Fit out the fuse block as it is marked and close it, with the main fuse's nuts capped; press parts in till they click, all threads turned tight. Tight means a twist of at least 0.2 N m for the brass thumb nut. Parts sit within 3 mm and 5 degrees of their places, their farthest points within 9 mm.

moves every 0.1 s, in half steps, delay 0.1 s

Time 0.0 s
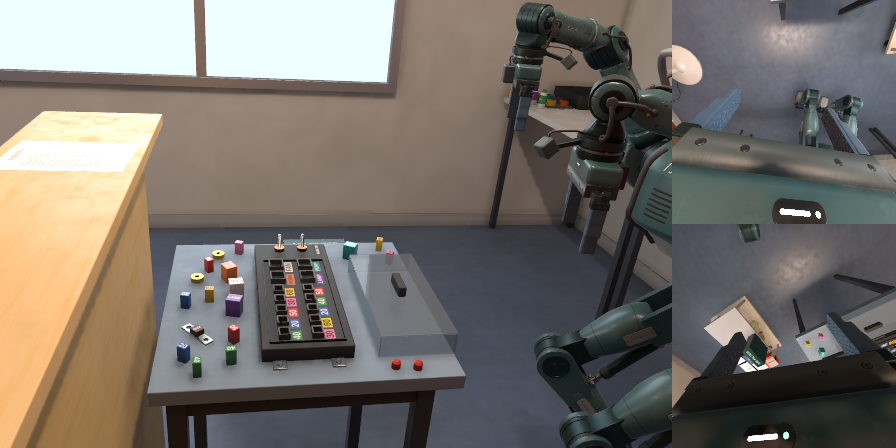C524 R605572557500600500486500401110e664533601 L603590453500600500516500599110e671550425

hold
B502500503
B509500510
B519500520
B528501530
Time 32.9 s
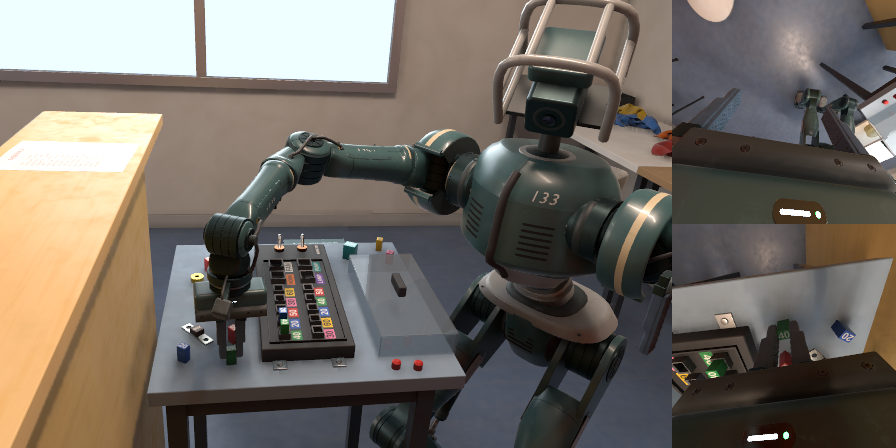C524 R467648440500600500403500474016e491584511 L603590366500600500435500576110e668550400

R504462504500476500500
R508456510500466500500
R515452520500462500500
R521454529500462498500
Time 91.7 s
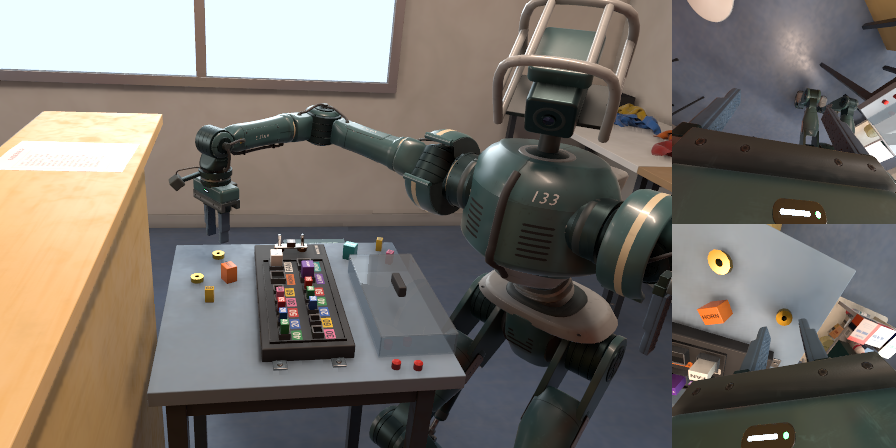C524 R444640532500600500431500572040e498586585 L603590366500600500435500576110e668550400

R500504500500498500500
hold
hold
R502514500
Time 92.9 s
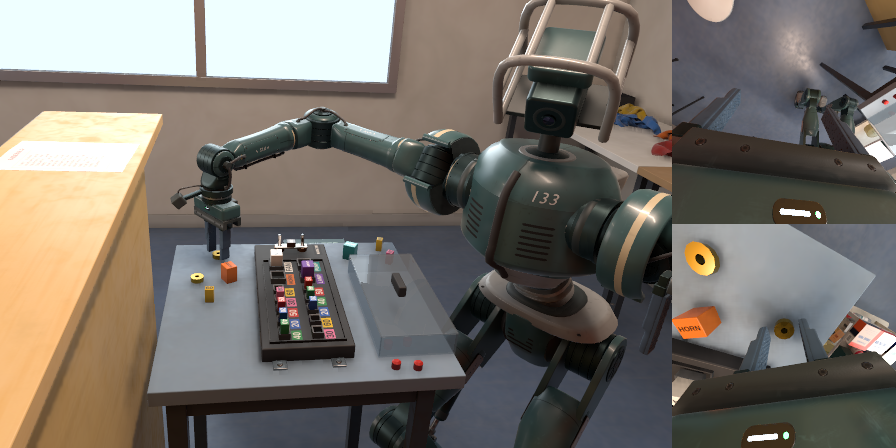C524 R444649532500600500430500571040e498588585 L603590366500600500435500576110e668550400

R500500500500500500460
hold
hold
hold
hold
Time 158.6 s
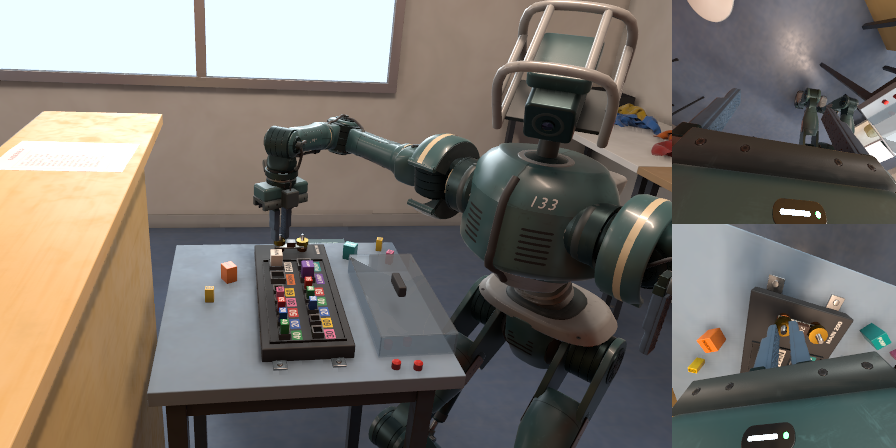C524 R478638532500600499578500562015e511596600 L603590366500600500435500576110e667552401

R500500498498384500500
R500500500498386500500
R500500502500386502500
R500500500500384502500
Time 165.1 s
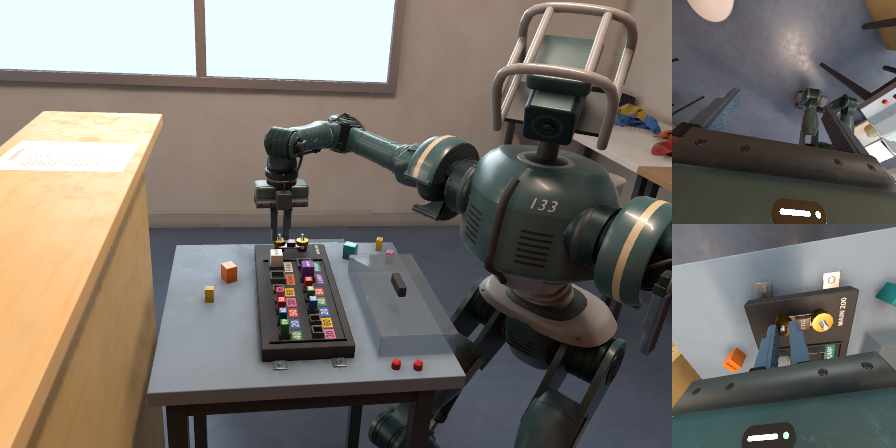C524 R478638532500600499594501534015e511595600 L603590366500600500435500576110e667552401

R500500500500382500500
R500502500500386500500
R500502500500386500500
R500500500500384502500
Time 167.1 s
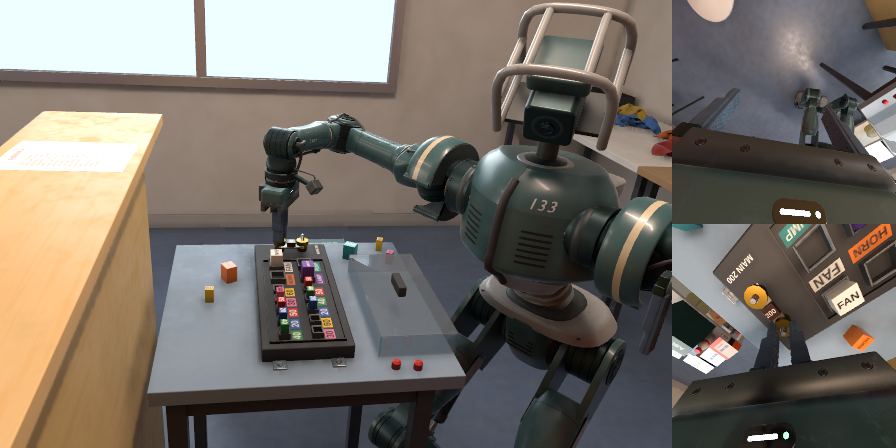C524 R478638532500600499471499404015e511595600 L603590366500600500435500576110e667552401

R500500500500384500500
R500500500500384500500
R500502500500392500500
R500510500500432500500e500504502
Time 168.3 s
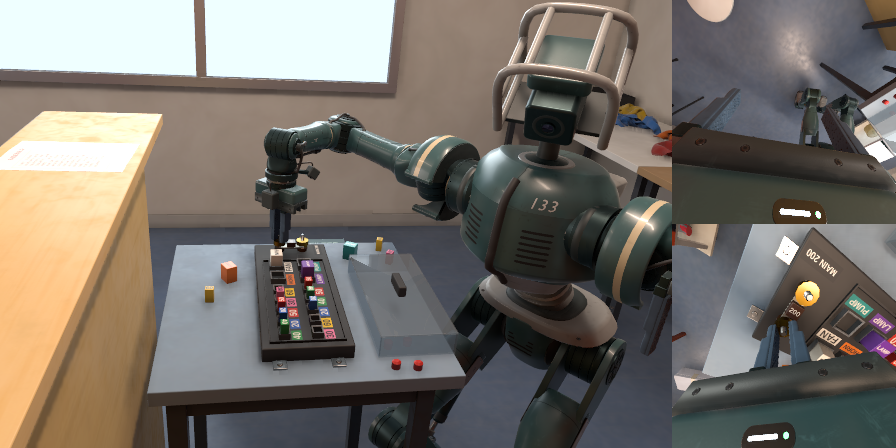C524 R478639532500600499580499441015e511595600 L603590366500600500435500576110e667552401

R500516500500618498500
R500516500500618498500
R500516500500618498500
R502516500500618498500
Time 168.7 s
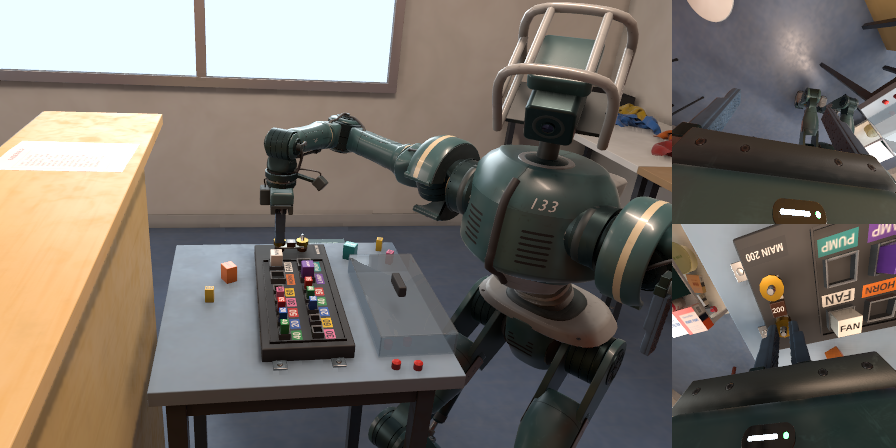C524 R478639532500600499502499400015e511595600 L603590366500600500435500576110e667552401

R502516498500612498500
R502516498498586500500
R502516498498558500500
R502516498500544498500
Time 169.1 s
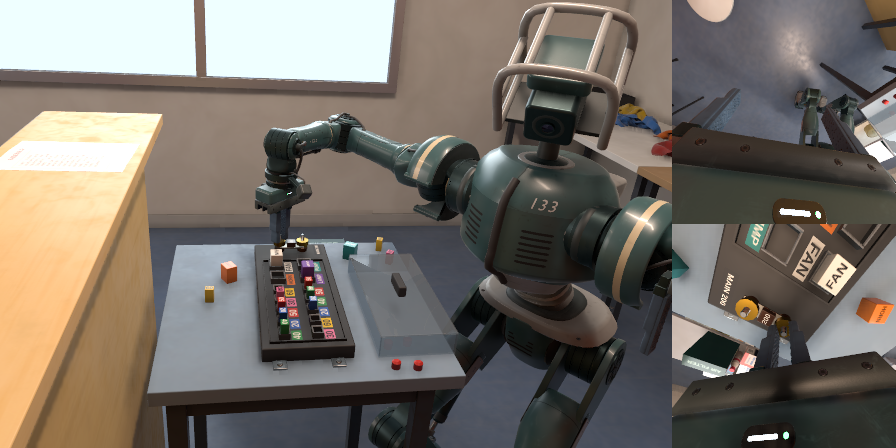C524 R478639532500600499434499425015e511595600 L603590366500600500435500576110e667552401

R502516498500540498500
R502516498500540498500
R502516498500546498500e498504500
R500516498500570498500e498504500
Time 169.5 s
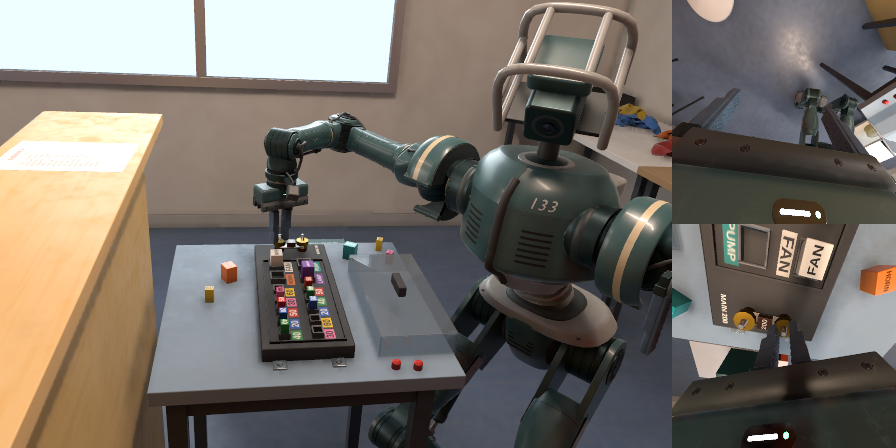C524 R478639532500600499415499448015e511595600 L603590366500600500435500576110e667552401

R500516498498598500500e500502502
R500516498498614500500e502502502
R500516498500618500500
R500516498500620498500
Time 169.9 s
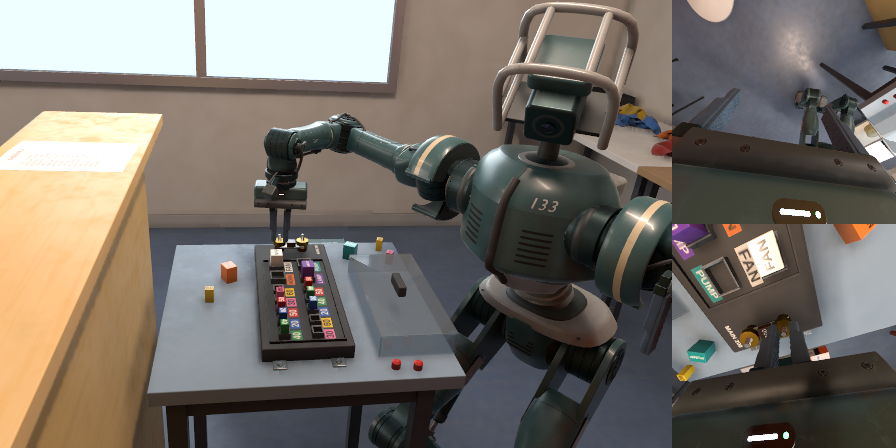C524 R478639532500600499400500507015e511596600 L603590366500600500435500576110e667552401

R500516498500614498500
R500516498500588500500
R500516498500558500500
R500516498500544500500
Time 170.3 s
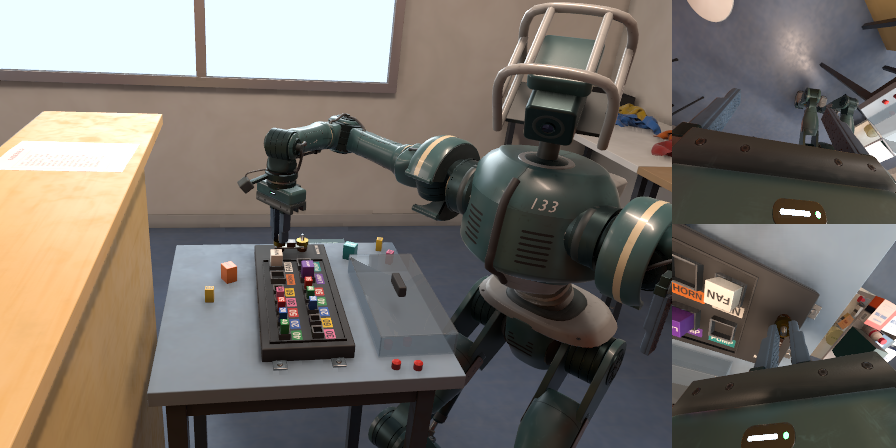C524 R478639532500600499432501573015e511596600 L603590366500600500435500576110e667552401

R500516498500540498500
R500516498500540498500
R500516498500546500500
R500516498500572500500
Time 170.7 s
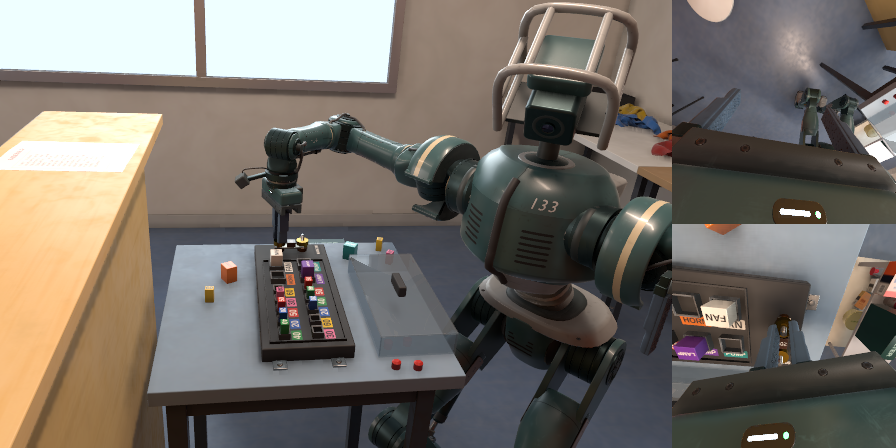C524 R478639532500600499456501590015e511596600 L603590366500600500435500576110e667552401

R500516498500598498500
R498516498500614498500
R498516498500618500500
R498516498500618500500
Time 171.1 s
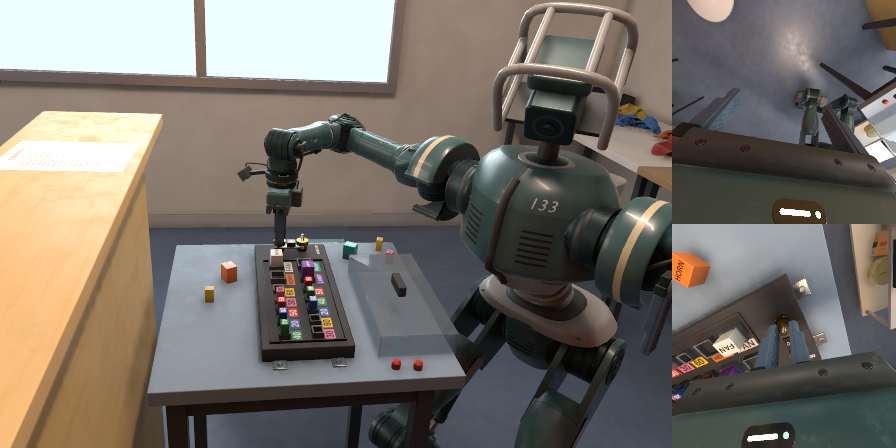C524 R478639532500600499517501599015e511595600 L603590366500600500435500576110e667552401

R498516498498614500500
R498502500500496500500
hold
hold
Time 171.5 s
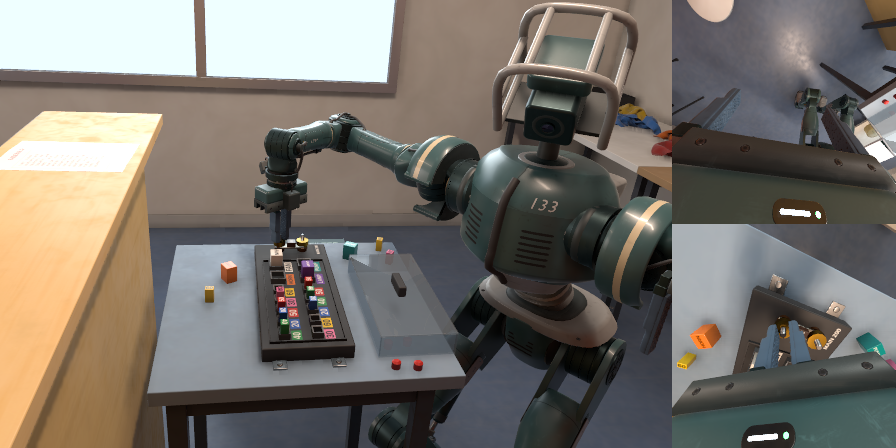C524 R478639533500600499572501569015e511595600 L603590366500600500435500576110e667552401

hold
hold
R500500500
R500496500500494500518
R500496500500460500500
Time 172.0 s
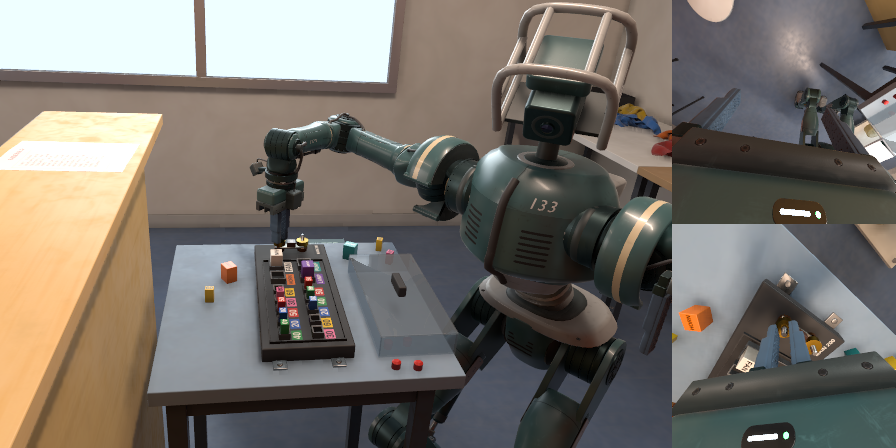C524 R478639532500600499553501585015e511595600 L603590366500600500435500576110e667552401

R500498500500424500500
R500500500500404500500
R500500500500400500500
R500500500500402500500
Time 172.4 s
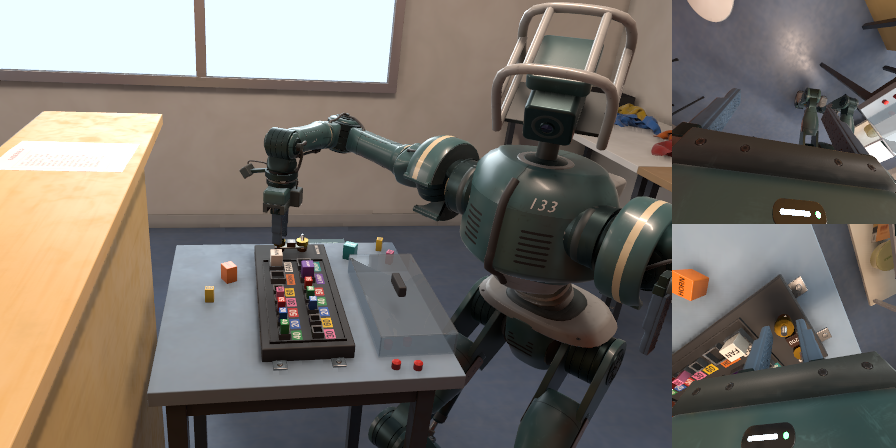C524 R478639532500600499510501599033e511595600 L603590366500600500435500576110e667552401

R500502500500406500500
R500510500500442500500
R500518500500476500500
R500514500
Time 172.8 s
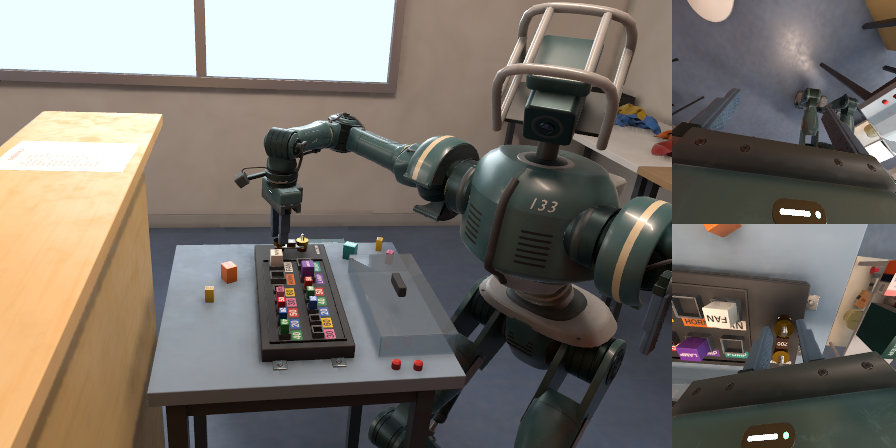C524 R478639532500600499452501588033e511595600 L603590366500600500435500576110e667552401

R500506500
R500502500
R500502500500500500467
hold
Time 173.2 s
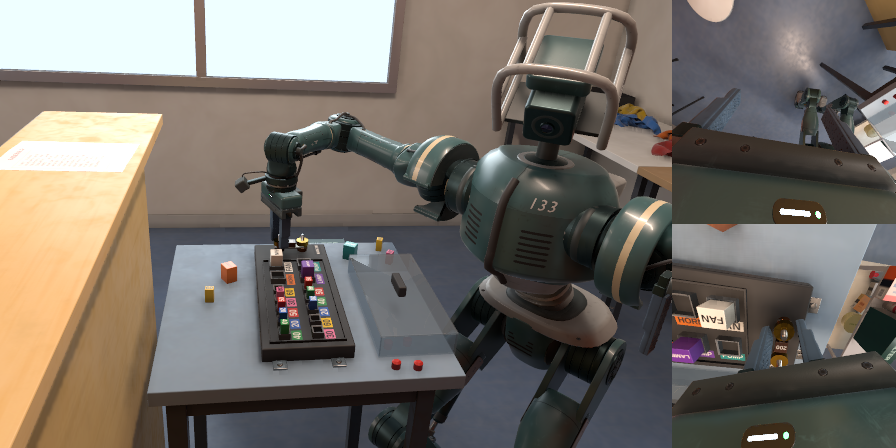C524 R478641532500600499450501587033e511595600 L603590366500600500435500576110e667552401

hold
hold
hold
hold
R500500500500510500500
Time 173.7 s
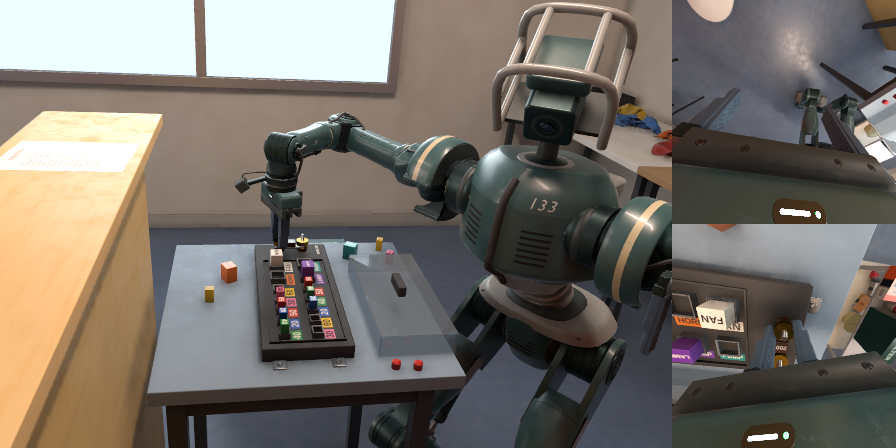C524 R478641532500600499450501587024e511595600 L603590366500600500435500576110e667552401

R500500500500520500500
R500500500500516500500
hold
hold
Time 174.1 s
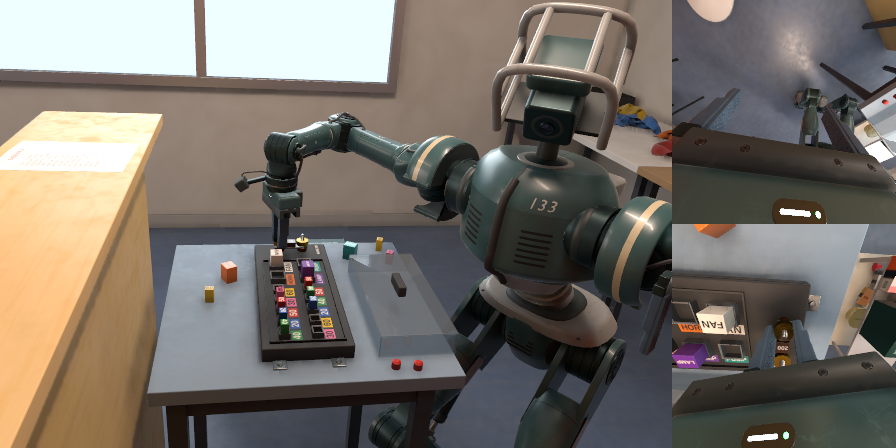C524 R478641532500600499457501590024e511595600 L603590366500600500435500576110e667552401

R500500500500504500510
R500500500500504500509
hold
hold
R500496500
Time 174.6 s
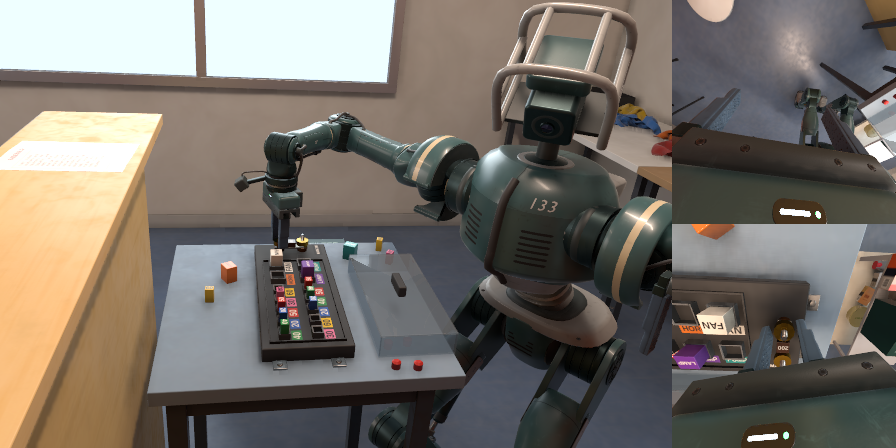C524 R478641532500600499459501591033e511595600 L603590366500600500435500576110e667552401

R500480500
R496460498
R484444486500496500500
R469442469500492500510
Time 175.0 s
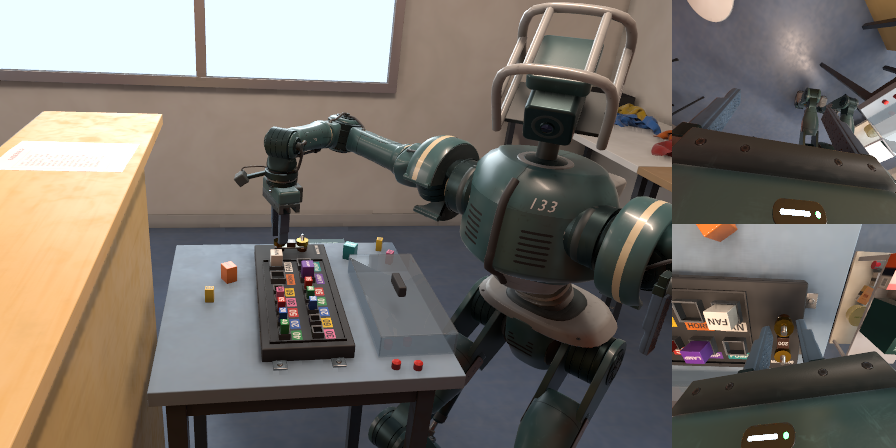C524 R478637532500600499459501591033e511595600 L603590366500600500435500576110e667552401

R446462446500488500500
R428490430502486500500e429540410
R420512422502486500500e437526406
R424524426500484500500e452514417
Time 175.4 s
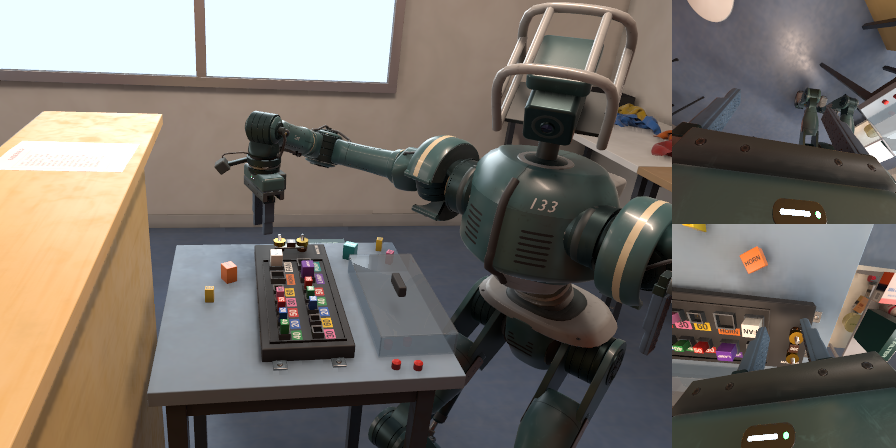C524 R468629522500600499452501588043e498603586 L603590366500600500435500576110e667552401

R440538440500484502500e470512439
R459548461500486502500
R477544479500490502500
R490532494500492500500
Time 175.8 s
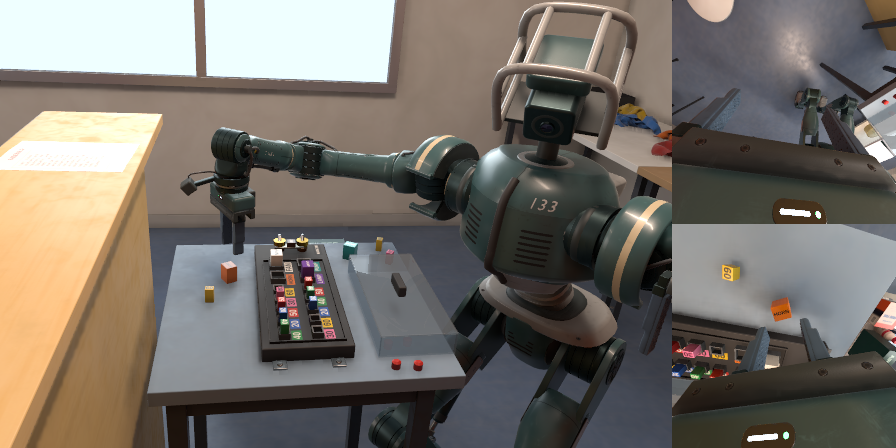C524 R455636509501600499443501582043e491606572 L603590366500600500435500576110e667552401

R498518500
hold
hold
hold
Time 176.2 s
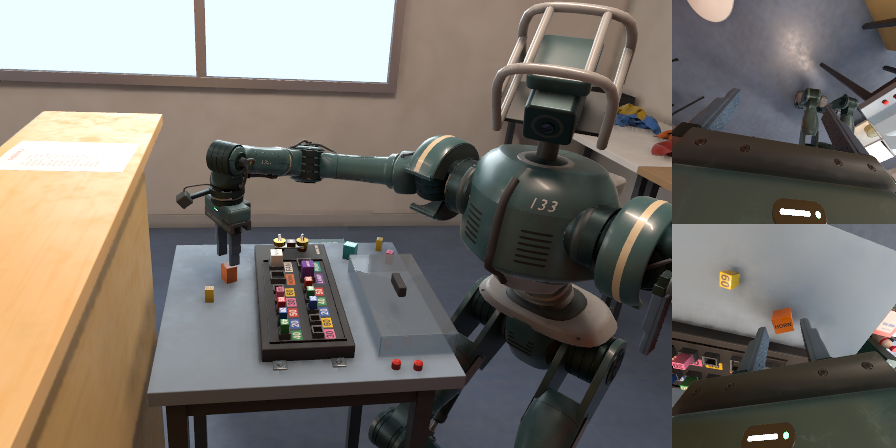C524 R454640509501600499440501580043e491607571 L603590366500600500435500576110e667552401

R500518498e504492508 Le504490496
R502536496498500500500
R502538498
R500528500
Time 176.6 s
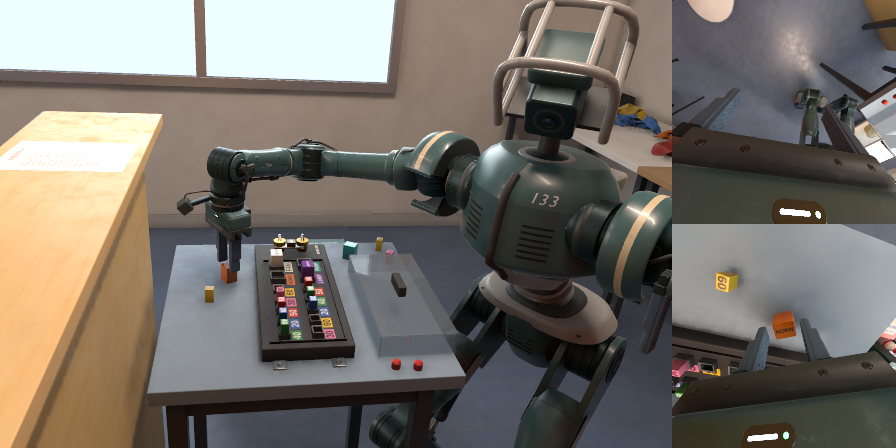C524 R454645508501600499440501580043e491606572 L603590366500600500435500576110e668551400

R500514500
hold
hold
R500500500500500500460
R500500500500500500460
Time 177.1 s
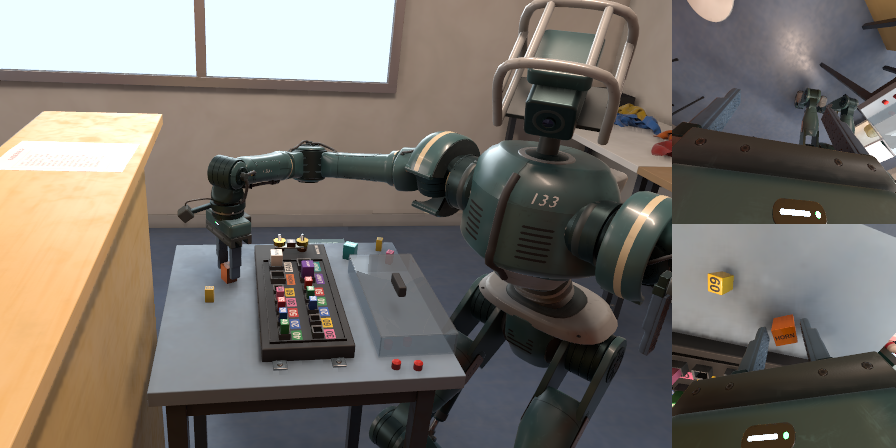C524 R454648508501600499440502580043e492607573 L603590366500600500435500576110e668551400

R500500500500500500460
hold
hold
hold
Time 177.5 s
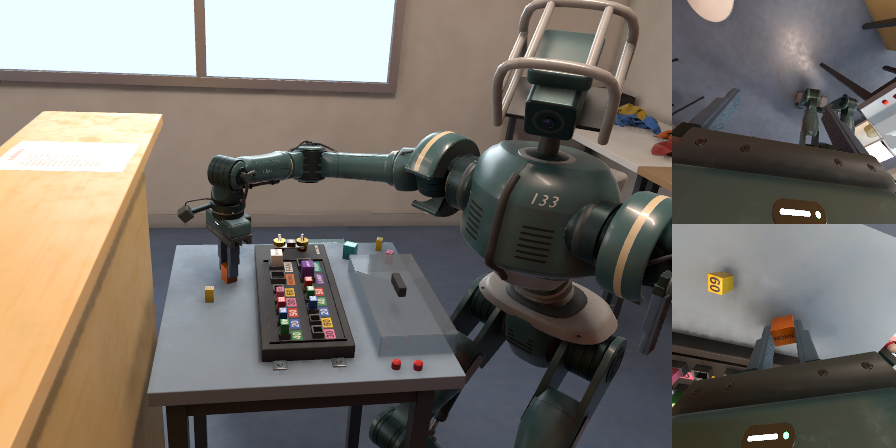C524 R454648508501600499440502580027e492607573 L603590366500600500435500576110e668551400

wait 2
R500480500500508500500
R502458500500518500500
R514436494500524500500
R530428489500528500500
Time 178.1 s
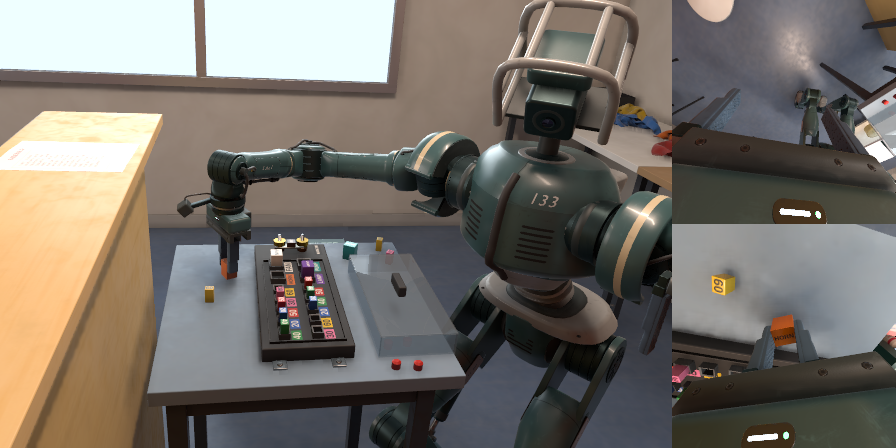C524 R454644508500600498445502583027e491606573 L603590366500600500435500576110e668551400

R555434482500532500500e496480496
R577446474500532500500e498472502
R591466469500532500500e498470502
R591488469500530498500
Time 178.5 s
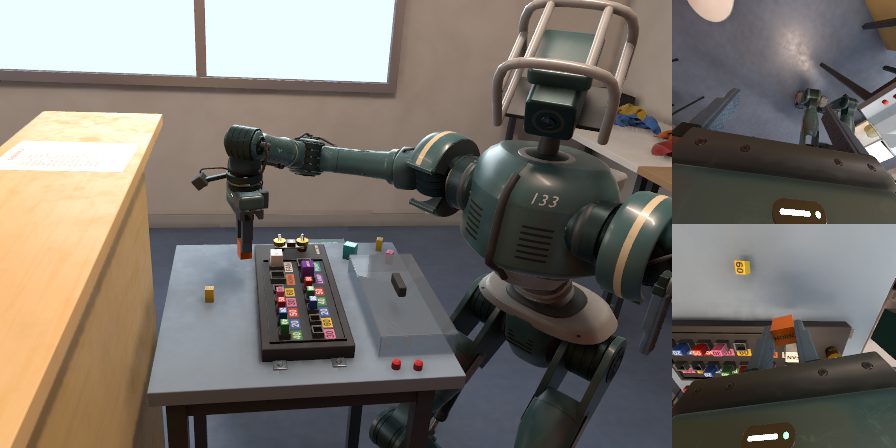C524 R465630504500600498464501593027e490602572 L603590366500600500435500576110e668551400

R571516476500528498500
R544536485500522498500
R520540493500512498500
R506530498
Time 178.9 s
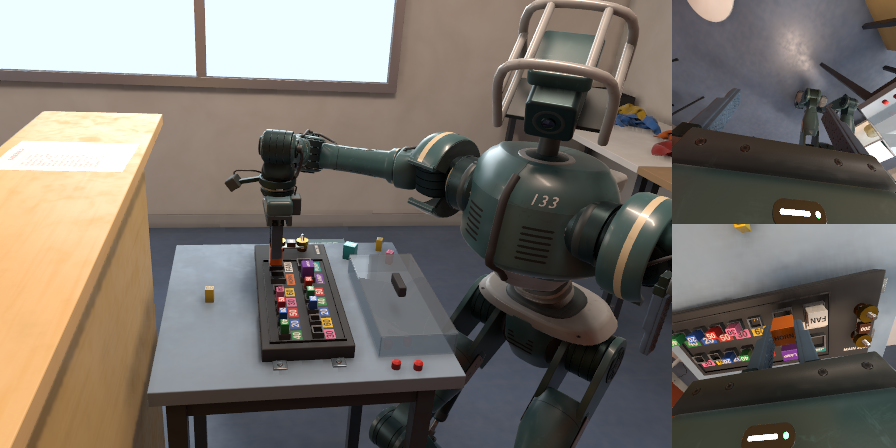C524 R480632499500600499483501599027e490601571 L603590366500600500435500576110e668551400

R500516500
hold
hold
R500504500e502492504 Le504492498
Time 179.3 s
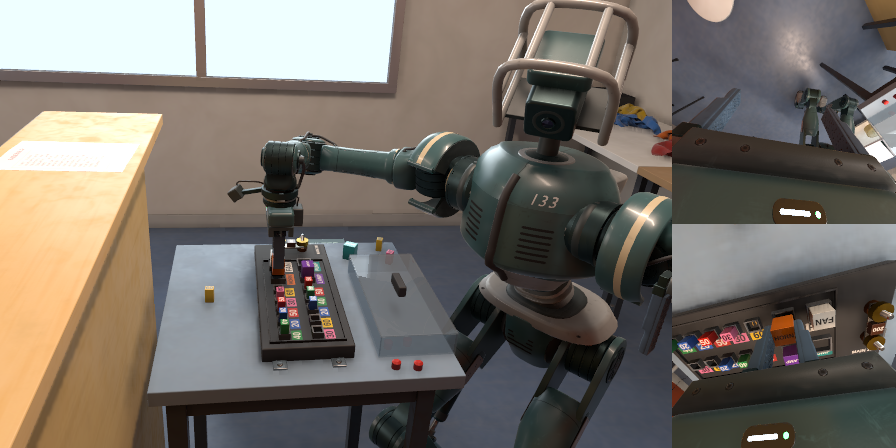C524 R481636499500600499485501599027e491602572 L603590366500600500435500576110e668551400

R498512500
R500520500
R500526500
R500526500
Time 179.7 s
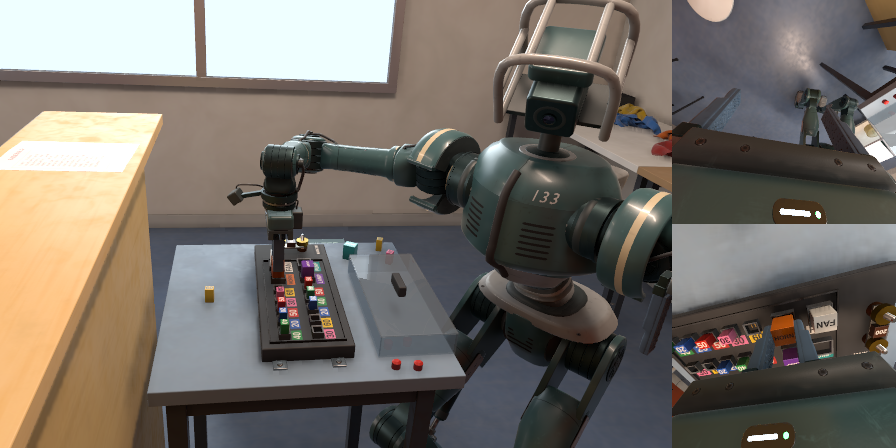C524 R480638499500600499485501599027e491601573 L603590366500600500435500576110e668550400

R500532498
R500536498
R500538498
hold
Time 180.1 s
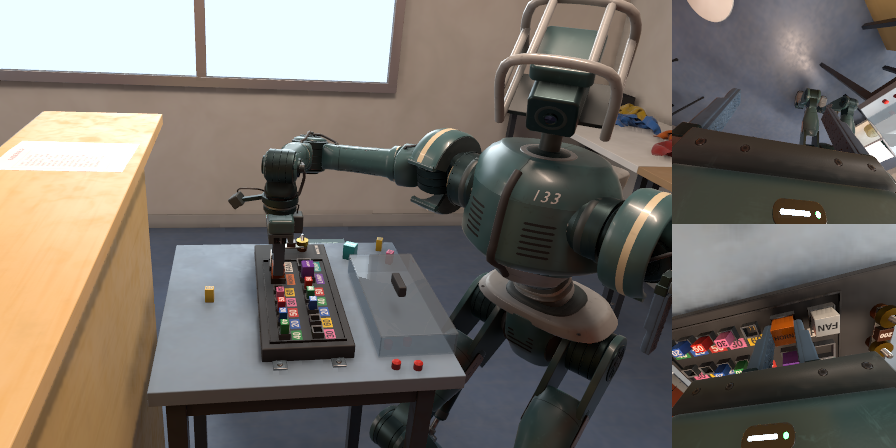C524 R480640499499600498485502599027e491602573 L603590366500600500435500576110e668550400

R500532498
hold
hold
R500516498
R500502498502500498510
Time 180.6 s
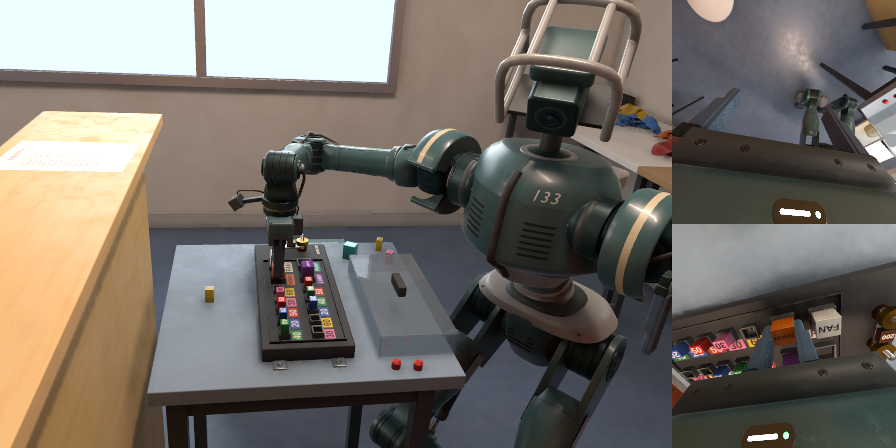C524 R480641499500600498485502599027e491602573 L603590366500600500435500576110e668550400

R500500498500500500509
R500496500500500500500
hold
R500496500
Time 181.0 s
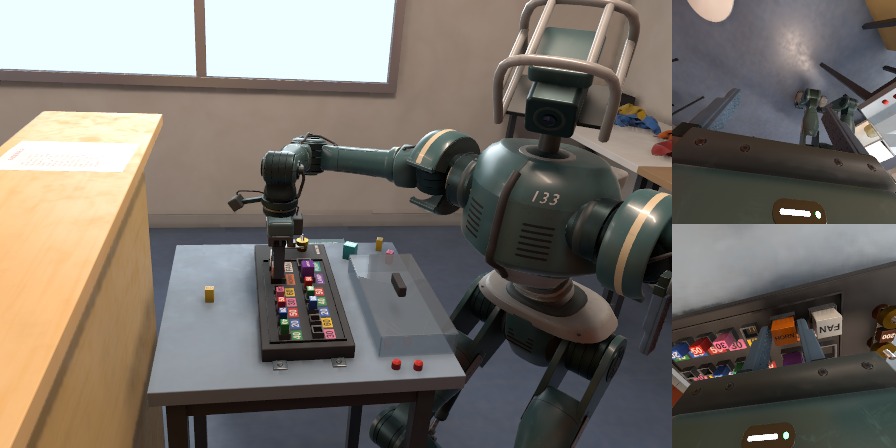C524 R480641499500600499485501599036e491602573 L603590366500600500435500576110e668550400

R500480500
R494464498
R470458489
R445466478500502500493
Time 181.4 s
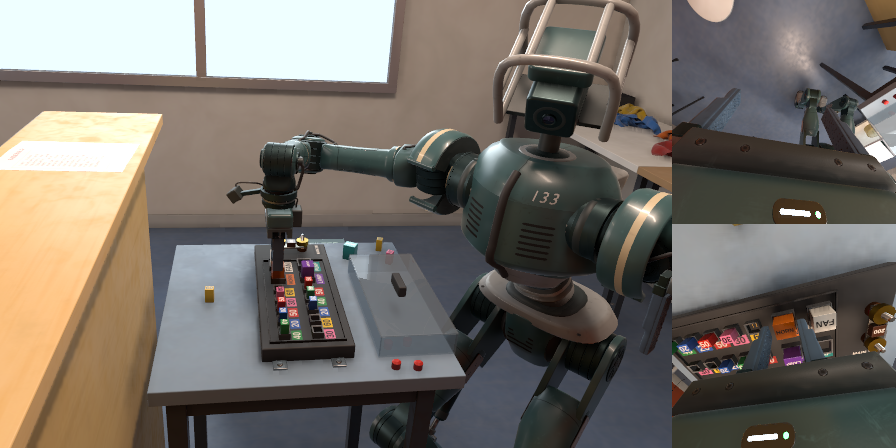C524 R479636499500600499485501599036e491601572 L603590366500600500435500576110e668550400

R421480470
R409496465
R403510465
R407520465500502502500
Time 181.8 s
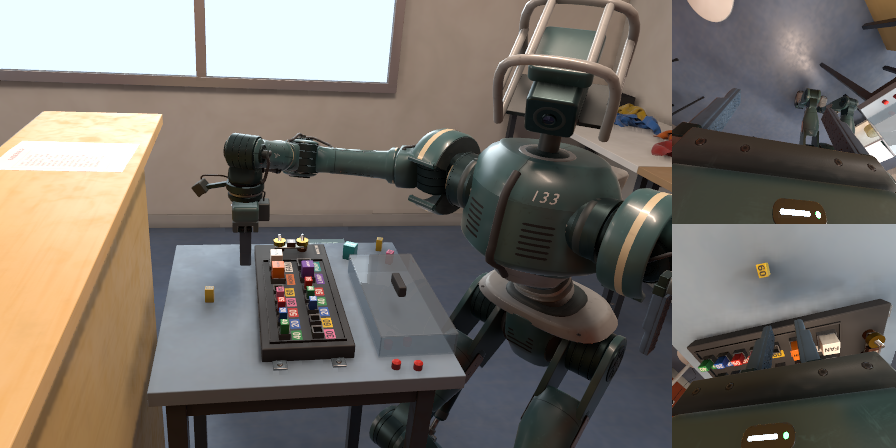C524 R463632492501600499486501599029e487601562 L603590366500600500435500576110e668550400

R425532472
R447538480500502502500
R470538489
R488528496
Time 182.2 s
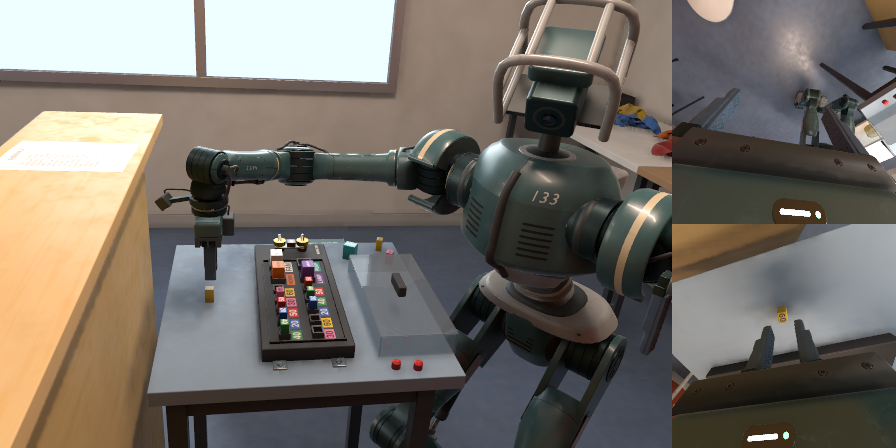C524 R449639487501600499487501599029e485602552 L603590366500600500435500576110e668550400

R498514500
hold
R500502500
hold
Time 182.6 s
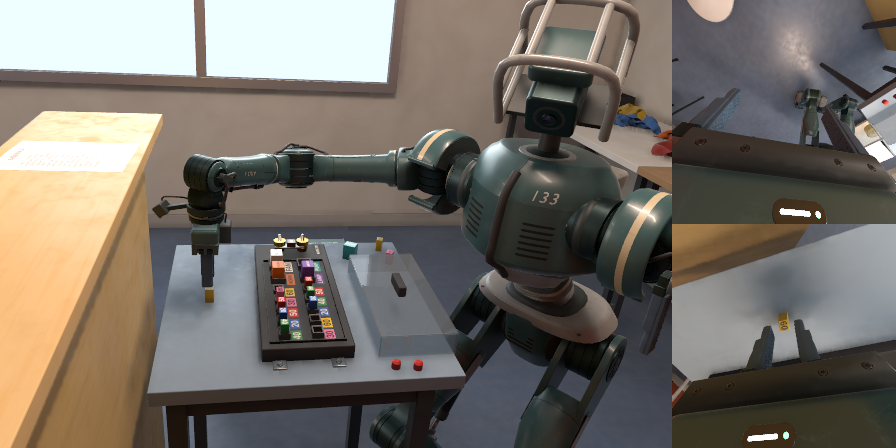C524 R448641487500600499487501599029e485603551 L603590366500600500435500576110e668550400

R500504500
R502516500500504500500
R502530498500506500500
R502532498
